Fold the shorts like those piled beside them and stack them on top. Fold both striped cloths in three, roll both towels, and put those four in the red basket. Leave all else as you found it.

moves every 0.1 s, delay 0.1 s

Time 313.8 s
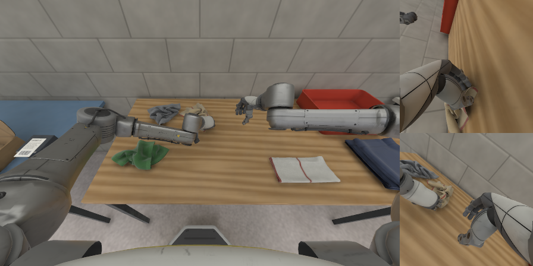C549 R549612371491599507483491598048t513519634i525583635m506583636r489584631e634553297 L505651391479582553407500463024t515470634i525430635m506429635r489429632e414581326 E500549

hold
L499499499
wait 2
Lt500498500i500502500m500501500r500502500
Lt501495500i500505500m500505500r500506500
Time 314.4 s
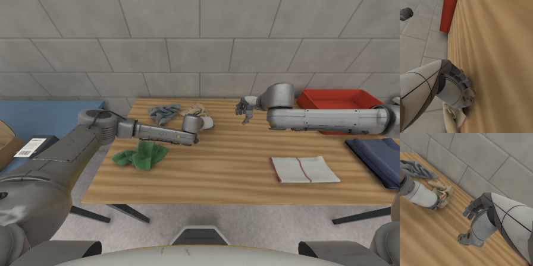C549 R549612371491599507483491598048t513519634i525583635m506583636r489584631e634553297 L505653392479582553407500463024t515470634i525430635m506430635r489429632e414583326 E500549

hold
Lt501495500i500505500m500505500r500506500
Lt501496500i500505500m500505500r500506500
Lt501496500i500505500m500505500r500506500
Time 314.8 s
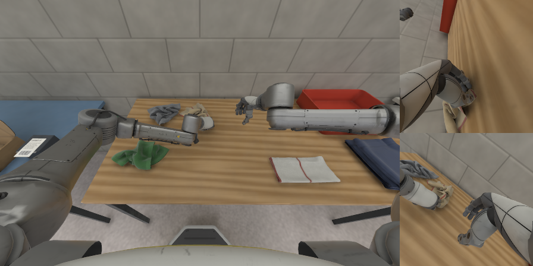C549 R549612371491599507483491598048t513519634i525583635m506583636r489584631e634553297 L505653392479582553407500463013t516464634i525436636m506435635r489436632e414583326 E500549

Lt501496500i500505500m500505500r500506500
Lt501496500i500505500m500505500r500506500
Lt501496500i500506500m500505500r500506500
Lt501496500i500506500m500505500r500506499
